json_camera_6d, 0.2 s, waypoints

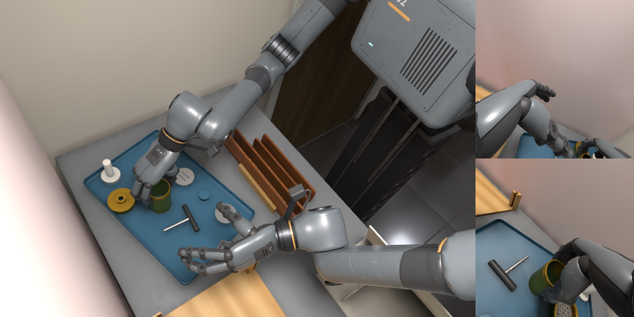R -188 76 844, -12 55 83, -72 52 -45, 48, tips 16 14 123, 26 78 125, 6 78 125, -13 41 58. L -62 137 671, -83 -24 50, 51 -68 53, 96, tips 17 13 122, 29 -106 123, 6 -107 125, -13 -40 67. Base. Camera 832, 12 -56 -82
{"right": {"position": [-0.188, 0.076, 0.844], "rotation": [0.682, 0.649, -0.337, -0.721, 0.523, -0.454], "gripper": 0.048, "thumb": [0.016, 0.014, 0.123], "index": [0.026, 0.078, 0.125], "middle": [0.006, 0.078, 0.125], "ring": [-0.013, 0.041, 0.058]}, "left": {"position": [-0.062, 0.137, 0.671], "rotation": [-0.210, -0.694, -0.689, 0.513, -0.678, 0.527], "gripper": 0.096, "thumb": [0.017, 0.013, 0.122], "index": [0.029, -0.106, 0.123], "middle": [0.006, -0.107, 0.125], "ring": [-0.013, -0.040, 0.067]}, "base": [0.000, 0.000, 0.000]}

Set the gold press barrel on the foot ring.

{"right": {"position": [-0.187, 0.069, 0.835], "rotation": [0.708, 0.627, -0.326, -0.696, 0.542, -0.470], "gripper": 0.033, "thumb": [0.018, 0.041, 0.118], "index": [0.025, 0.066, 0.123], "middle": [0.006, 0.063, 0.121], "ring": [-0.013, 0.042, 0.057]}, "left": {"position": [-0.061, 0.137, 0.671], "rotation": [-0.208, -0.694, -0.689, 0.512, -0.677, 0.528], "gripper": 0.096, "thumb": [0.017, 0.013, 0.122], "index": [0.029, -0.106, 0.124], "middle": [0.006, -0.107, 0.125], "ring": [-0.013, -0.040, 0.067]}, "base": [0.000, 0.000, 0.000]}
